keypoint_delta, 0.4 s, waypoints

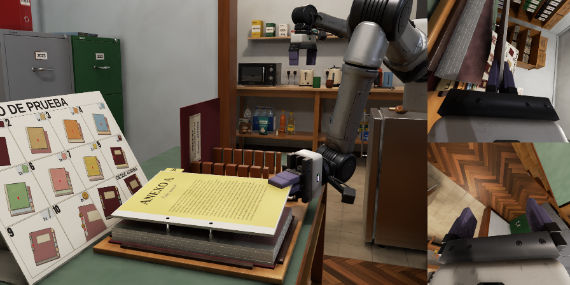R 343 9 1610, 0 100 0, -76 0 -65, 94. L 129 247 785, -80 12 -59, -6 -99 -12, 5. Base. Camera 340, 0 20 98, 100 0 0

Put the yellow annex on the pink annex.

R500500500 L500517499499503502498494501 B500500500
